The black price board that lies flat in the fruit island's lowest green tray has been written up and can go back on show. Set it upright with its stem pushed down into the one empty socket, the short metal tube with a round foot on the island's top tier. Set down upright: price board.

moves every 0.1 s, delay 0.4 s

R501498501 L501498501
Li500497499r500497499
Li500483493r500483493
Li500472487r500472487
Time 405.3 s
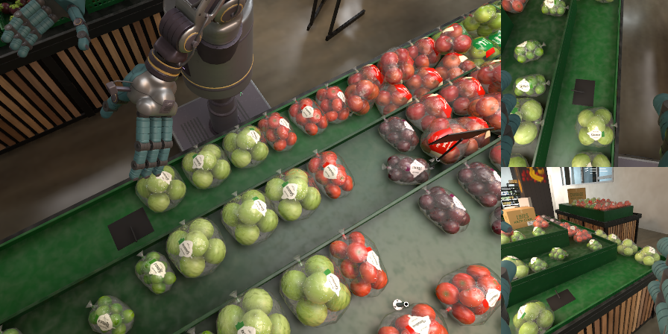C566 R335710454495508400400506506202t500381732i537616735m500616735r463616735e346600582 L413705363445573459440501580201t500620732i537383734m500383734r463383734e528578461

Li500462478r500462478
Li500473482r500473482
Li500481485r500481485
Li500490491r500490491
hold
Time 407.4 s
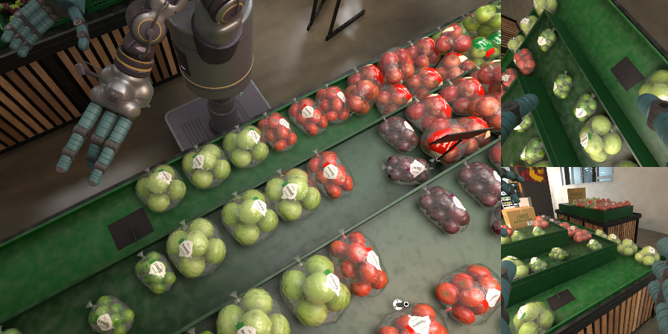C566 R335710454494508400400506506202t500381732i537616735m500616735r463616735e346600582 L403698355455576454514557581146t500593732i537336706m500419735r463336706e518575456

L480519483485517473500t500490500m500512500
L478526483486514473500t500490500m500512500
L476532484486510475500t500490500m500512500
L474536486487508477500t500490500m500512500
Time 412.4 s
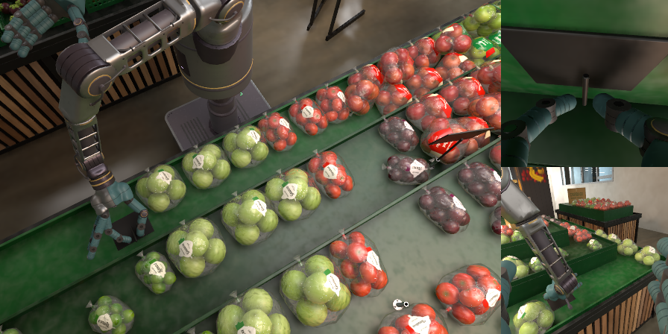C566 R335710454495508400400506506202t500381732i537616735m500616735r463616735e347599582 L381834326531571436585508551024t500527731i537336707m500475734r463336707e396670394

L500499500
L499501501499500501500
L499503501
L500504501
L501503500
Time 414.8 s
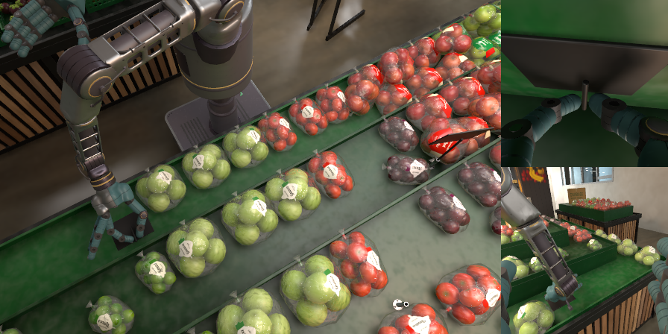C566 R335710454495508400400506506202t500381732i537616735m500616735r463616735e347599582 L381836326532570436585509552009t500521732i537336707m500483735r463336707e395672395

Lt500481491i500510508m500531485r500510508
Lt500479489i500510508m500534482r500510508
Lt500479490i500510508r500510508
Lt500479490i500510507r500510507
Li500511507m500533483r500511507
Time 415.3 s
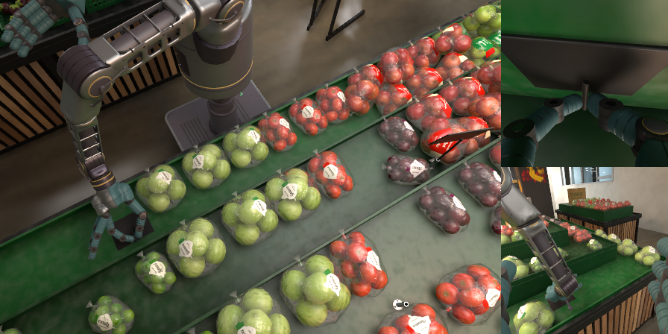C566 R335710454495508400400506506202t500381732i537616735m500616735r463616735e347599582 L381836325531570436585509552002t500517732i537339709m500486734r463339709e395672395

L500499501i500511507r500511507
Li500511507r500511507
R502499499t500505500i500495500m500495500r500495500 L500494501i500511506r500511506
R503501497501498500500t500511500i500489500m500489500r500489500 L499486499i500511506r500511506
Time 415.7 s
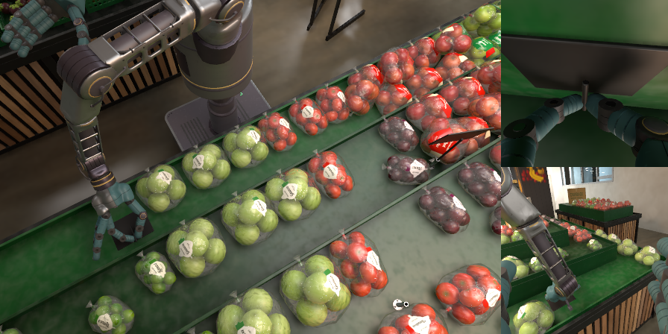C566 R335710454495508400400506506202t500381732i537616735m500616735r463616735e347599582 L381837325531570436585509551001t500516731i537352719m500487734r463352719e395672395

R504503493503497500500t500511500i500489500m500489500r500489500 L498473497i500511505r500511505
R505505490504496501500t500510499i500489499m500489499r500489499 L497461495501501500500t500481492i500509505m500530485r500509505
R508506486505494501500t500507499i500489499m500489499r500489499 L494449491501503500500t500484493i500507503m500527487r500507503
R509509483507493501500t500506500i500489500m500489500r500489500 L491439485501505501500t500481492m500530485e519453497
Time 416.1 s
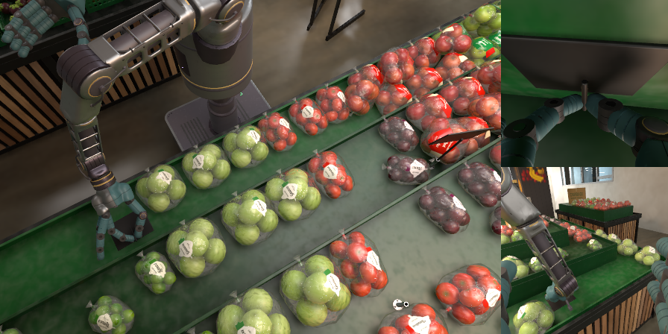C566 R335711454495508400400506506202t500384732i537613735m500613735r463613735e346600582 L381836326531570436585509551001t500516731i537365727m500487734r463365727e395672395

R508510481509493501500t500506500i500488500m500488500r500488500 L486436478502507502500t500479490i500501500m500533483r500501500
R508511480510493502500t500507500i500487500m500487500r500487500 L481438471503508502500
R507511479510493502500t500508500i500488500m500488500r500488500 L477443465503509503500
R504510479510494503500t500509500i500488500m500488500r500488500 L475445463503510506500
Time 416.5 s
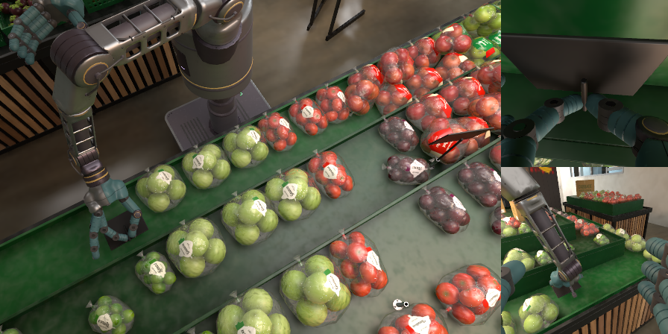C566 R338714449502513401400505499174t500396732i537598734m500598734r463598734e346599579 L379820323528571435587509548001t500516731i537376732m500487734r463376732e398659395

R503509478510495503500t500509499i500487500m500487500r500487500 L475445463503509509500
R503508478509495503500t500510499i500488500m500488500r500488500 L476443465503507512500
R503507477509496503500t500510499i500488500m500488500r500488500 L477441469504503517500
R500506477508497503500t500511500i500488500m500488500r500488500 L479439473505499521500
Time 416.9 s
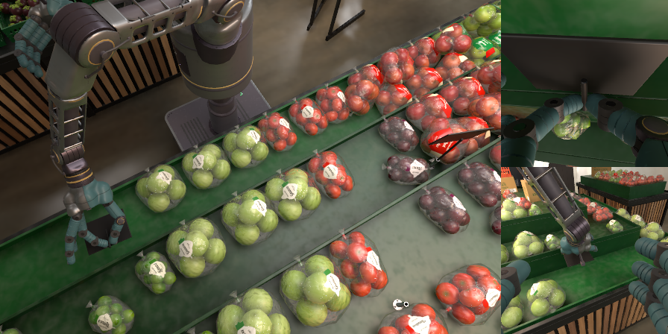C566 R340719442511524404401504490154t500403732i537585734m500585734r463585734e347598574 L372799313519574435592510538001t500516731i537376732m500487734r463376732e409640394

R501505476507498502500t500511500i500488500m500488500r500488500 L479436478506493526500e547473494
R501504476507498501500t500512500i500488500m500488500r500488500 L480435483508488529500e547476495
R500503476506499501500t500512500i500488500m500488500r500488500 L482438488511483532500
R500501476504499501500t500511500i500488500m500488500r500488500 L484442492512481533500
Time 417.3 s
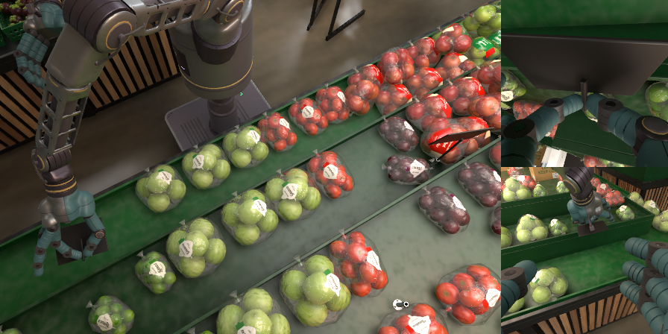C566 R341724431518537409402503481126t500414731i537569734m500569734r463569734e348597566 L360775297498579439591526531001t500516731i537376732m500487734r463376732e423625392

R501501476503499500500t500512500i500488500m500488500r500488500 L488449496514478531500
R502501476503500499500t500512500i500488500m500488500r500488500 L490457499515477530500
R502500475503500499500t500512500i500488500m500488500r500488500 L492464501517476528500
R504499476502500498500t500512500i500488500m500488500r500488500 L496470502518476527500
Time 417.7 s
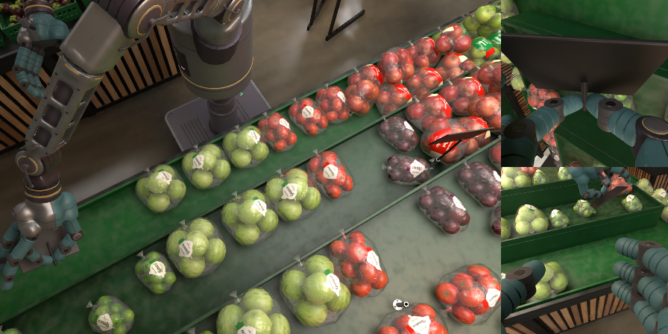C566 R341726420521545413403504478099t500428732i537554734m500554734r463554734e348597559 L351750291476581446568553551001t500516731i537376732m500487734r463376732e442614391

R504499476501500498500t500512500i500488500m500488500r500488500 L498474504519475525500
R505498476500500497500t500512500i500488500m500488500r500488500 L500480506521475524500
R506498476500500496500t500512500i500490500m500490500r500490500 L500485509522475522500e523507490
R506498476499500495500t500512500i500495500m500495500r500495500 L504490509523475520500
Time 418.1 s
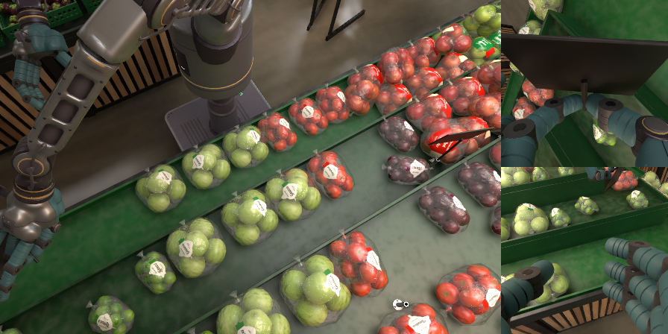C566 R342728410524549416403507476071t500441732i537540734m500540734r463540734e348598551 L347734290461579453523558578001t500516731i537376732m500487734r463376732e454608392

R507499476499500495500t500512500i500497500m500497500r500497500 L505495512525476519500
R506499477499501494500t500512500 L507500514527476518500
R507498477499500494500t500512500 L508504517528477517500
R508498477498500494500t500501500i500498500m500498500r500498500 L509507519529478515500
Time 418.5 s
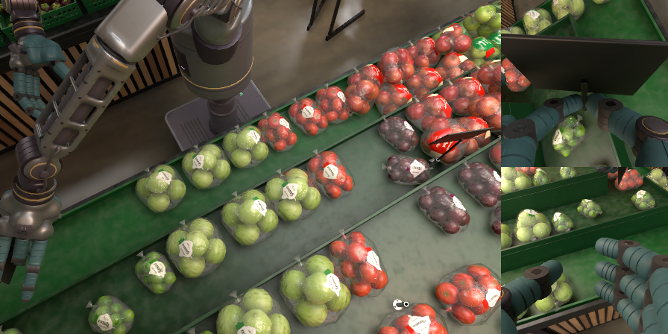C566 R344728399527549417404512476045t500454732i537527735m500527735r463527735e346601543 L346727291452578459476533591001t500516731i537376732m500487734r463376732e463607391

R507498477498500493500t500506498i500495499m500495499r500495499 L511512522531479513500
R508499477498500492500t500503500i500499500m500499500r500499500 L512514525532480512500
R508499477498500492500t500506498i500498499m500498499r500498499 L515517529534481511500e523525482
R509499478498500493500t500512496i500495498m500495498r500495498 L517519533535483510500e526528481
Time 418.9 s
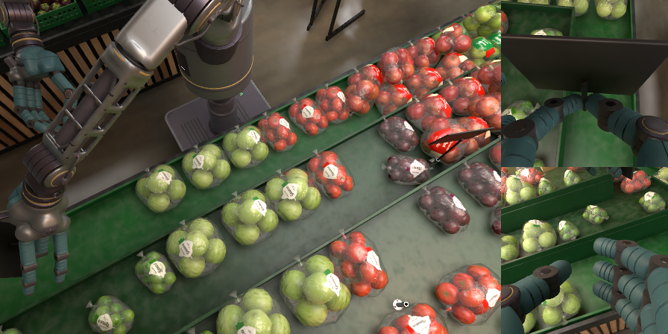C566 R347728389532546417405520475029t500468732i537525735m500525735r463525735e344606535 L349727297446579471443490581001t500516731i537376732m500487734r463376732e471609389

R509499478498500493500t500502501i500502500m500502500r500502500 L521522537536486509500e527532479
R509498477497500493500t500501500i500501500m500501500r500501500 L524521541537488508500e527534479
R510500477497500492500t500505499i500498500m500498500r500498500 L529521545539491508500
R510500478498500493500t500498502i500503501m500503501r500503501 L533519549540494509500
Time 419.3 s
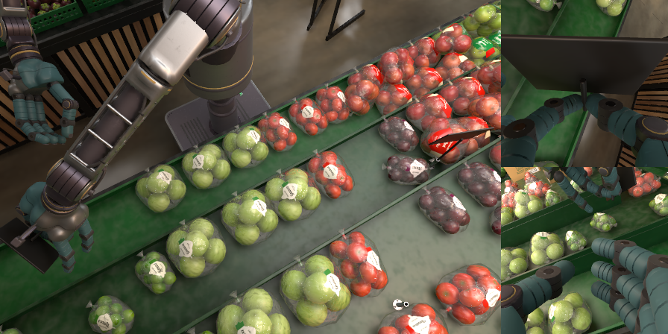C566 R350728378537540416408530473023t500471731i537522734m500522734r463522734e342612528 L353733307439578490428450548001t500516731i537376732m500487734r463376732e480614385

R509500479498500493500i500503501m500503501r500503501 L537515548537497509500
R508499481498500494500 L538510545533500509500
R507501485498501495500 L535505539527503509500e528545486
R506499489498501496500t500499500 L530502533522504509500
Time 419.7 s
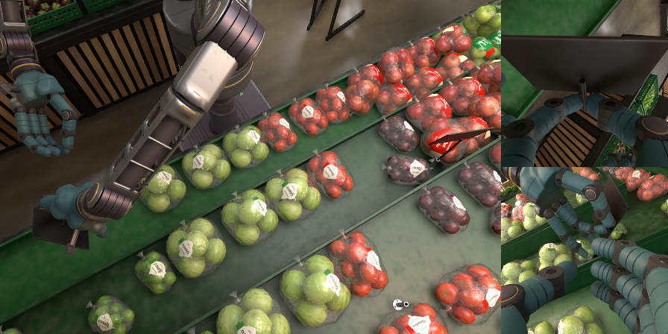C566 R354728368542534416412539472016t500477729i537521733m500521733r463521733e339620520 L363741323430570517430429503001t500516731i537376732m500487734r463376732e491624379

R505499492499501497500e501510488 L525499526517504507500
R504499494499500498500 L520498519512503505500
R503499497 L512498513508503504500
R502499499 L506499508504502502500
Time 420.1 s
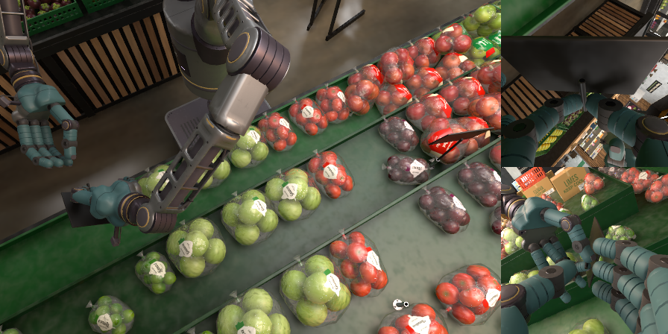C566 R357729360545529416416545470023t500473732i537525734m500525734r463525734e338627514 L376744339422548540439426472001t500516731i537376732m500487734r463376732e505637374

hold
hold
hold
hold
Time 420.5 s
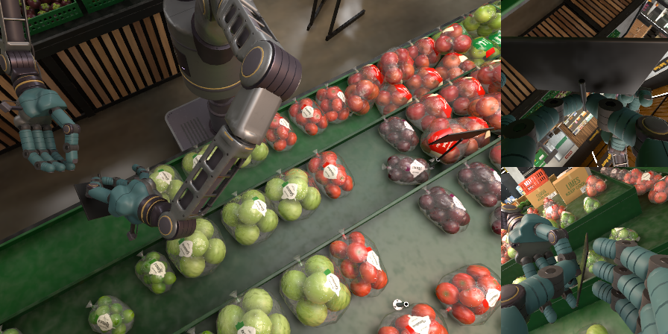C566 R359729357546527416417547470023t500473732i537525734m500525734r463525734e338629511 L383744345420536548444427462001t500516731i537376732m500487734r463376732e512645373

hold
R500497503 L500498503
R500496504 L500498504
hold
hold
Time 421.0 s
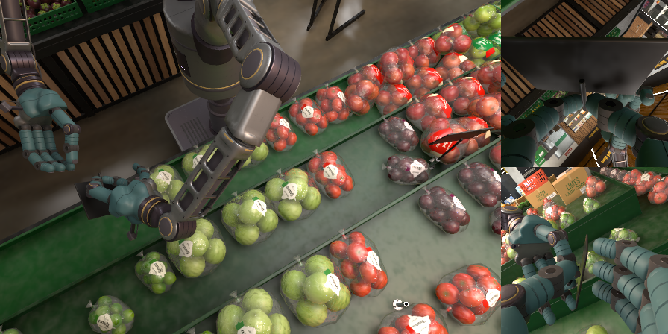C566 R359729357546527416417547470023t500473732i537525734m500525734r463525734e338629511 L383744346421536549443427462001t500516731i537376732m500487734r463376732e512646373

hold
R501498500
R503499496501499500500
R505501491503498500500
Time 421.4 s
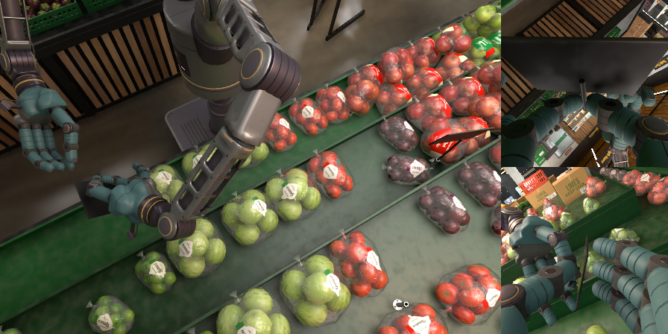C566 R359729358546527415417547470023t500473732i537525734m500525734r463525734e338629512 L383744346421536549443427462001t500516731i537376732m500487734r463376732e512646373

R509503484504498501500
R511505479504498502500
R514506477504498502500
R513507478503499501500t500503500i500498500m500498500r500498500
R512506481502500501500t500503499i500499500m500499500r500499500
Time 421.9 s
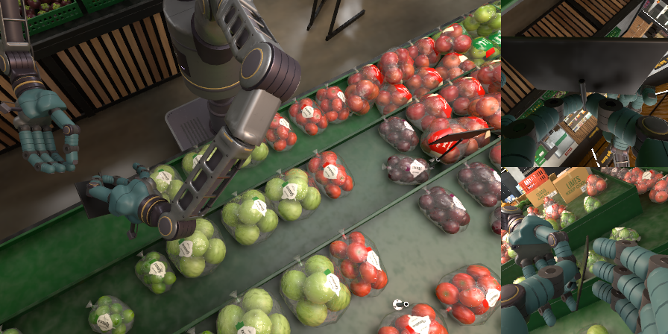C566 R360729356547529417418548470023t500473732i537525734m500525734r463525734e340629509 L383744346421536549443427462001t500516731i537376732m500487734r463376732e512646373

R510505486t500509497i500496499m500496499r500496499
R507502490t500501500i500499500m500499500r500499500 L500497502
R506502494t500506498i500497499m500497499r500497499
R503500497500500500500t500497502i500500501m500500501r500500501
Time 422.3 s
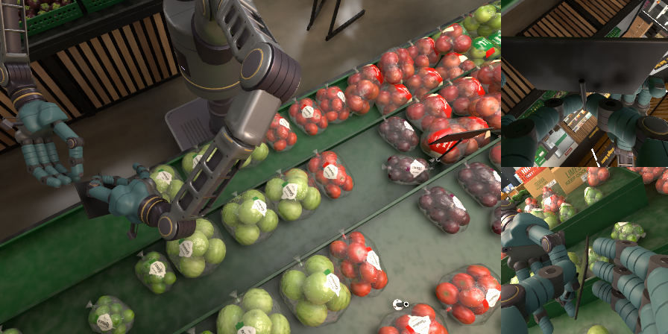C566 R364733346550534420418548469023t500473732i537524734m500524734r463524734e345632500 L383744346421536549443427462001t500516731i537376732m500487734r463376732e512646373

Rt500502500i500499500m500499500r500499500
Rt500497502i500500501m500500501r500500501
R501498502t500501501i500498500m500498500r500498500
Rt500503501i500496500m500496500r500496500
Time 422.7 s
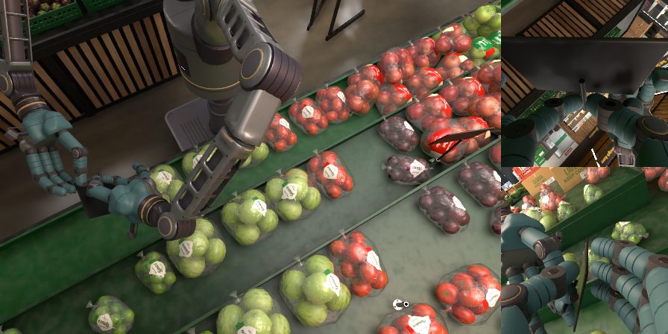C566 R368735341550535421418548470016t500478731i537522734m500522734r463522734e347634496 L383744346421536549443427462001t500516731i537376732m500487734r463376732e512646373

Rt500505500i500495500m500495500r500495500
Rt500505500i500495500m500495500r500495500
Rt500505500i500495500m500495500r500495500
Rt500505500i500495500m500499500r500495500
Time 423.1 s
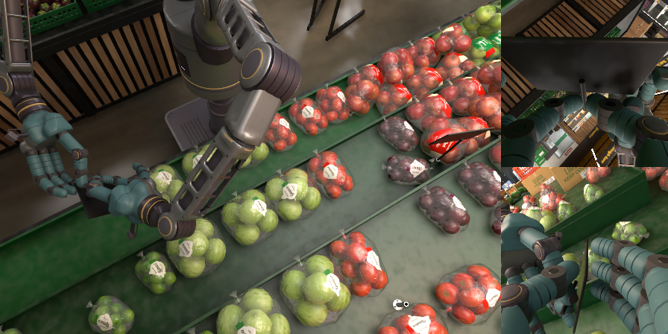C566 R368735340550535421418548469016t500477732i537521735m500521735r463521735e347635495 L383744346421536549443427462001t500516731i537376732m500487734r463376732e512646373

Rt500505500i500495500r500495500
Rt500505500i500495500m500501500r500495500
Rt500503498i500499499m500496498r500499499
Rt500511495i500496498m500491497r500495498
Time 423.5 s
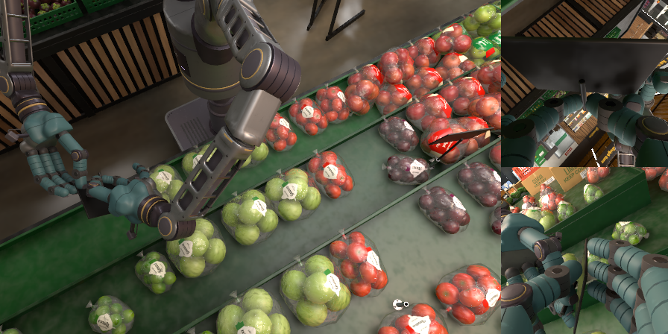C566 R368735340550535421418548470006t500483732i537516735m500517735r463516735e347635495 L383744346421536549443427462001t500516731i537376732m500487734r463376732e512646373

Rt500518491i500493496m500486495r500491496
Rt500520490i500492496m500486495r500490495
Ri500493497m500485494r500490495
hold
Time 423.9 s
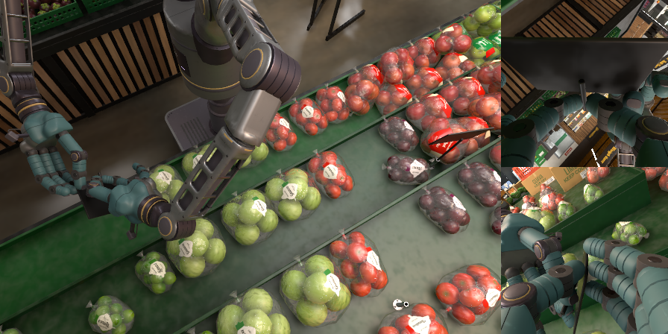C566 R368735340550535421418548470003t500486732i537511734m500517735r463512735e347635495 L383744346421536549443427462001t500516731i537376732m500487734r463376732e512646373

Rr500490496
hold
hold
hold
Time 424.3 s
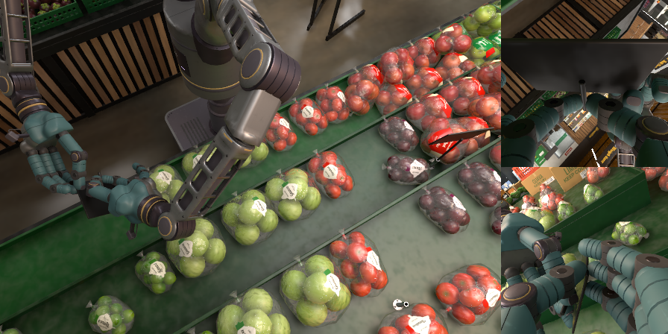C566 R368735340550535421418548470000t500489731i537503730m500517735r463510734e347635495 L383744346421536549443427462001t500516731i537376732m500487734r463376732e512646373

hold
R501496503
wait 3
Lt500485494m500526488
Lt500495498m500509496
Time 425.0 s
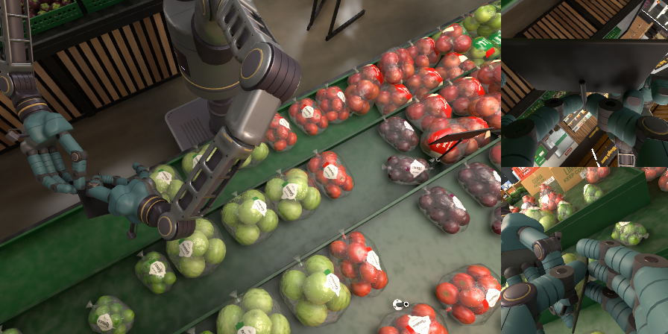C566 R368735340550535421418548470000t500489731i537501730m500517735r463511734e347635495 L383744346421536549443427462001t500516731i537376732m500487734r463376732e512646373

Lt500501500m500499500
Lt500501500m500499500
Lt500502500m500499500
Lt500502500m500498500
Lt500506500i500493497m500494500r500493497
Lt500507500i500477488r500477488
Lt500508500i500473485r500473485
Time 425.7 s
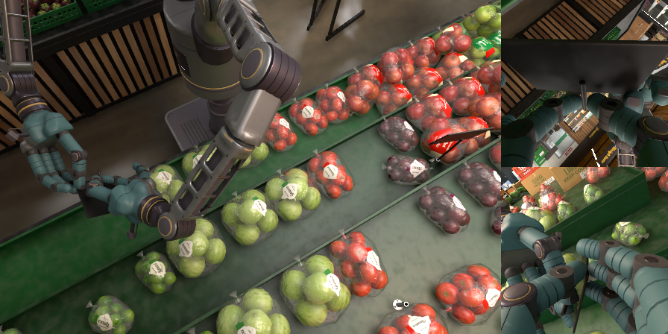C566 R368735341550535421418548470000t500489731i537501730m500517735r463511734e347634495 L383744346421536549443427462005t500518732i537376732m500484735r463376732e512646373

R501498502m500483494 Lt500507501i500475484r500475484
L501497501t500506501i500481486r500481486
L506493498t500505501i500487490r500487490
L512488493i500492493r500492493
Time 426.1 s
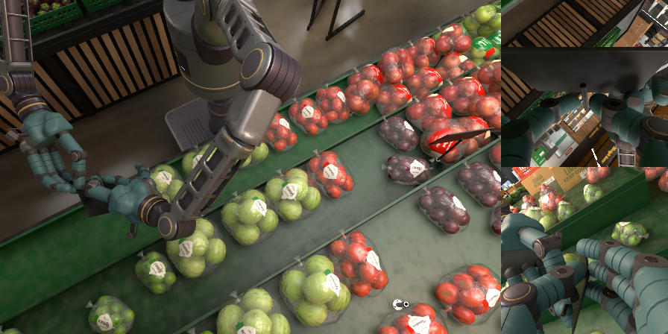C566 R368735341550535421418548470000t500489730i537501730m500517735r463511734e347634495 L383744346421536549443427462014t500522731i537363726m500479735r463363726e512646373

L522481487501500500500t500501501i500496497r500496497
R500497502499500501500 L528476484502500499500t500497500i500499499r500499499
R503498502497498504500 L533474482502499499500t500496500i500495495r500495495
R506498502494495508500 L534475483503499499500i500496496r500496496e508499503
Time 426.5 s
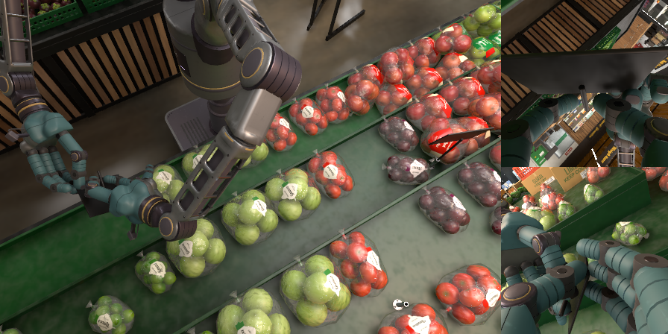C566 R368735341550535421418548469000t500489730i537501730m500517735r463509733e347634495 L385743345421536549443427462021t500528732i537338709m500479735r463338709e512645373

R510500503491491514500 L534482485506499497500e506505500
R512500504488488519500 L533490488510498496500t500499500i500495495r500495495
R516501504484484524500e502507493 L526500492512497495500
R517501505480482528500t500517492m500482493r500493497e501509493 L519507495511496494500
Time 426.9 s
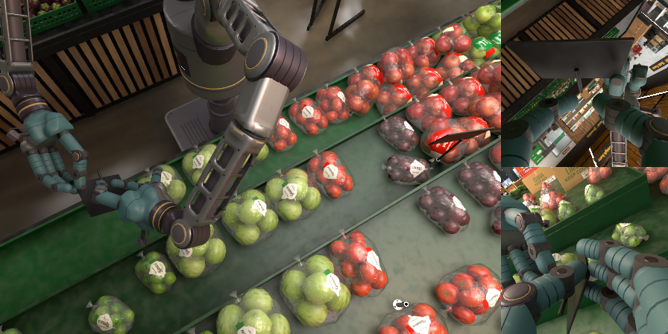C566 R369735341550535421417544467000t500489730i537501730m500517735r463509733e347634495 L396734338421537549443429460019t500526732i537339709m500479735r463339709e514641376

R519501504478480530500e500510493 L512511498510496494500
R518501505478480530500 L510512498510495494500
R517499505477480529500 L510510498509494494500
R516500506477480528500 L511510496508494493500
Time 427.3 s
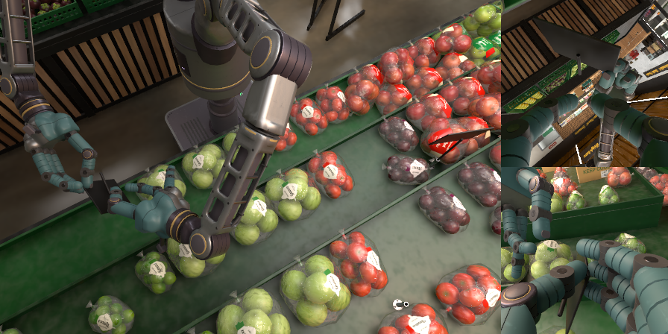C566 R374736342554536424417511446000t500489730i537501730m500517735r463508733e346635495 L408731333421536550440439449018t500525732i537339710m500479735r463339710e517640377

R515500506476480528500 L511507495506494493500
R514500505476481528500 L511506493506494493500
R513500505475481527500m500481492e498511496 L511503492505493493500
R513499505475481527500 L512501491504493493500
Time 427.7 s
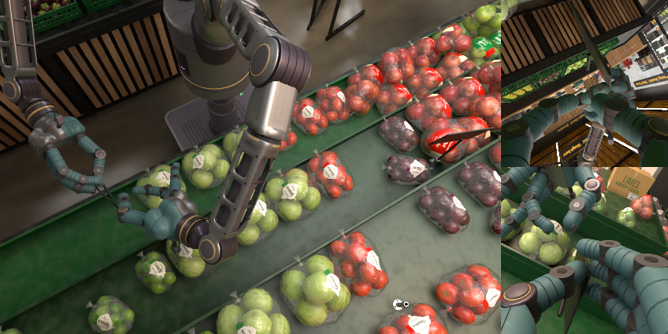C566 R381737343560536429441459430000t500490730i537501730m500517735r463508733e345638494 L412737331421535549439452437018t500525732i537339710m500479735r463339710e517643375

R512499506474480527500 L512499489503493494500
R511499506474481527500 L512497488503493494500
R510500505473481526500 L511495487502493494500
R510499504473481525500m500480492r500495498 L510493486501492494500
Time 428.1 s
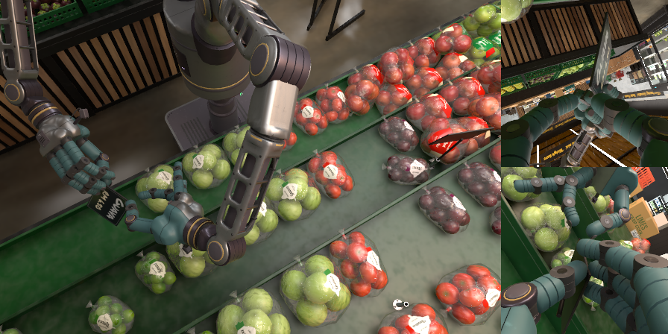C566 R386738344564537433478425438000t500490730i537501730m500517735r463508733e343641495 L415740328420538546441462429018t500525732i537339710m500479735r463339710e517643376

R508499505475482523500 L509492485500492494500e501493504
R506498504478485520500 L509494485500492495500
R505498504482488516500e499508497 L506495487499493496500
R505497503485490513500 L503496489499494496500
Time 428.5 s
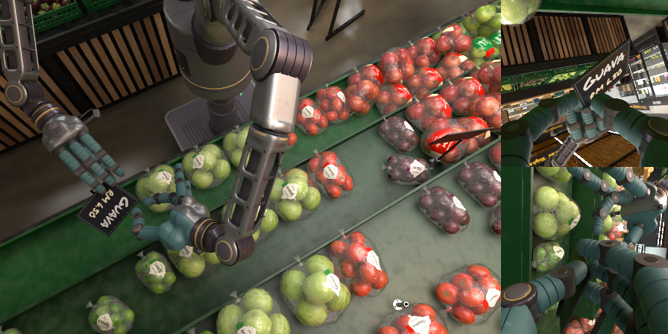C566 R391739346567539437525408470000t500490730i537501730m500518735r463507733e341644496 L420740322419543540446471421018t500525732i537339710m500478735r463339710e517639377

R503498503489493510500 L501497492499496497500
R502499503492495507500 L501498495499497498500
R502498502495497503500m500479491r500496498 L500498498
hold
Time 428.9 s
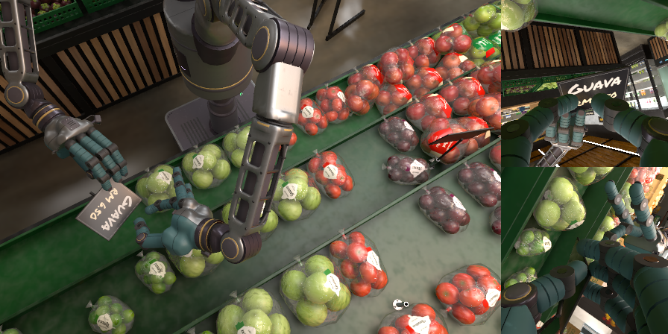C566 R394739347570540440556418510000t500490730i537501730m500518735r463507733e339648496 L423738315418549531453475415018t500525732i537339710m500479735r463339710e518635380

hold
hold
hold
hold
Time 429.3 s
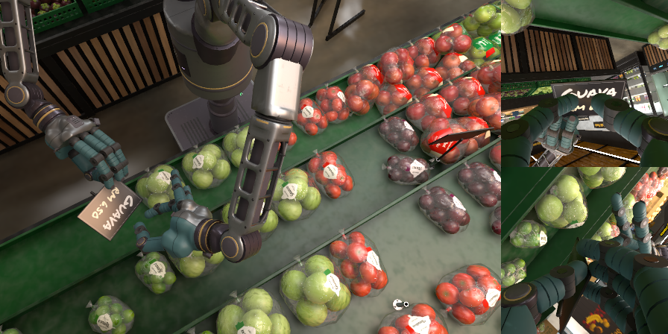C566 R394739347570540441562424522000t500490730i537501730m500518735r463507733e338649497 L423738312419551528455476414018t500525732i537339710m500478735r463339710e517633380

L501497501
hold
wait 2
Rm500478490 Li500495495m500499500r500495495
Lt500513505i500501500m500486504r500501500
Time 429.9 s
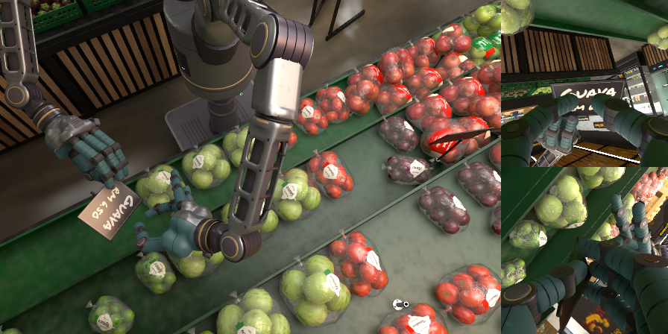C566 R394739347570540441561424522000t500490730i537501730m500518735r463507733e338649497 L423738312419551528455476414018t500525732i537339710m500478735r463339710e517633380

Lt500541510i500516512m500459509r500516512
Lt500569506i500526517m500433506r500526517
Lt500579497i500533517m500425497r500533517
Li500522509m500455495r500522509
Rt500516493r500497499 Lt500533492m500467492
Lt500517495i500505500m500484495r500505500
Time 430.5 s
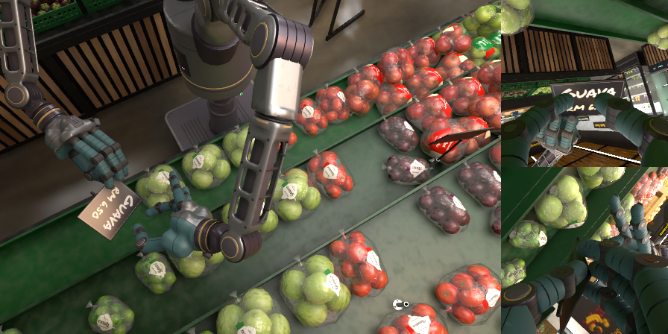C566 R394739347570540441561424522000t500490730i537501730m500518735r463507733e338649497 L423738312419551528455476414043t500536736i537347716m500464739r463347716e517633380

hold
Lt500508497
L499498502t500494499i500503500m500501499r500503500
L494500503t500488499i500508500m500508500r500508500
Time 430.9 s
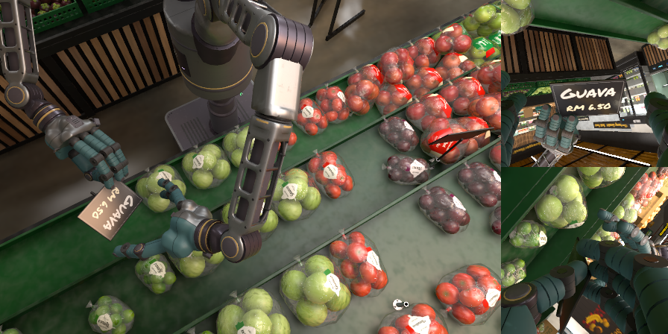C566 R394739347570540441561424522000t500490730i537501730m500518735r463507733e338649497 L423738312419551528455476414188t500611735i537381734m500395738r463381734e517633380

L487504505502500500500t500488500i500512500m500512500r500512500
L478509507503499500500t500500501i500502500m500501500r500502500
Rt500515493m500477489 L472512508504499500500t500493503i500504501m500504501r500504501
L469514510503500500500t500500499i500502500m500503500r500502500
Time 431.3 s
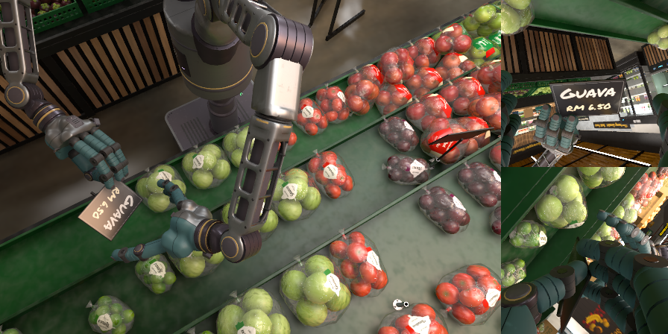C566 R394739347570540441561424522000t500490730i537501730m500518735r463508733e338649497 L423738312419551528455476414201t500618732i537384735m500384735r463384735e517633380

L470514510502500499500m500504500
L474512510501499499500t500500498m500502499
L479510510501499499500t500494501i500503500m500502500r500503500e494510494
L485507509t500500499i500500499m500501500r500500499
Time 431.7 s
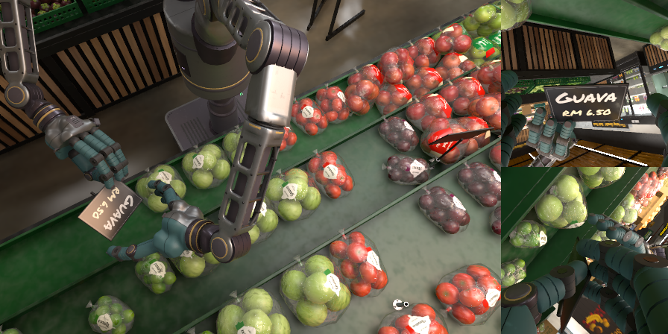C566 R394739347570540441561424522000t500490730i537501730m500518735r463508733e338649497 L415742314418550529456479413191t500610733i537392735m500391735r463392735e514635378

L489504506t500495501i500503500m500503500r500503500
L494500503t500502500i500498500m500499500r500498500
Lt500502500r500499500
Li500498500
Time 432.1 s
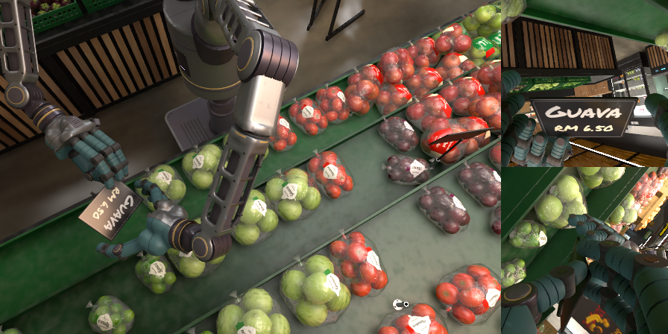C566 R394739347570540441561424522000t500490730i537501730m500518735r463508733e338649496 L404748317419549531456482412181t500606732i537397735m500396735r463397735e510639375

Lt500498500i500503500m500502500r500503500
L501498502t500492500i500509500m500508500r500508500
Lt500488500i500511500m500511500r500512500
Li500511500m500511500r500511500
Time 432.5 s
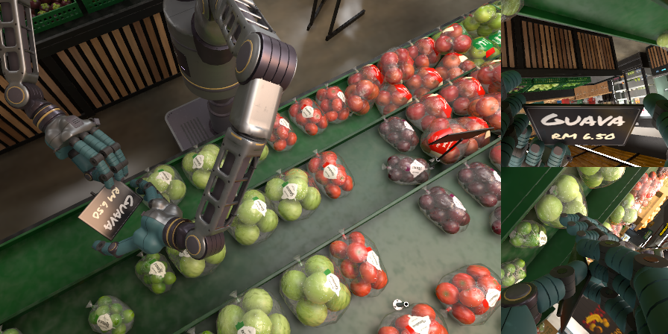C566 R394739347570540441561424522000t500490730i537501730m500518735r463508733e338649497 L401750318419550531456483412181t500605733i537396735m500396735r463397735e509639375

Li500511500m500511500r500512500
Lt500496499i500511500m500511500r500512500
Rm500476489r500497499 Lt500495499i500511500m500511500r500499500
Lt500505499i500512500m500511500
Lt500506500i500511500m500511500
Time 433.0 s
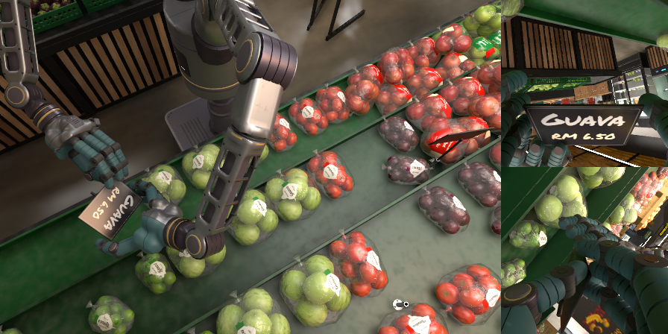C566 R394739347570540441561424522000t500490730i537501730m500518735r463508733e338649497 L401750318419550531456482412164t500597733i537405735m500405735r463406735e509639375

Lt500493501i500501500m500502500r500508500
Lt500479502i500502501m500503501r500513501
Lt500469502i500505501m500506501r500516501
Lt500475501m500510500
